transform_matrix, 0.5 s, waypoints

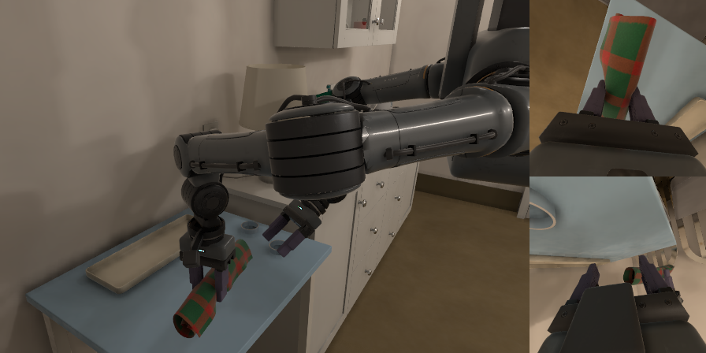R 451 83 92, 54 58 -61, -73 68 0, 73. L 500 344 121, 0 0 -100, 100 3 0, 42. Base. Camera 188 866 603, 33 -87 -37, -93 -36 1
right matrix: -0.421 -0.731 0.537 0.451 -0.448 0.682 0.578 0.083 -0.789 0.003 -0.614 0.092; gripper: 0.073
left matrix: -0.033 0.999 0.003 0.500 0.999 0.033 -0.003 0.344 -0.003 0.002 -1.000 0.121; gripper: 0.042
base: 0.000 0.000 0.000

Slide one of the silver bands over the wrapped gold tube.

right matrix: -0.421 -0.731 0.537 0.452 -0.447 0.683 0.578 0.083 -0.789 0.003 -0.614 0.092
left matrix: -0.033 0.999 0.003 0.500 0.999 0.033 -0.004 0.343 -0.004 0.003 -1.000 0.121; gripper: 0.037
base: 0.000 0.000 -0.015
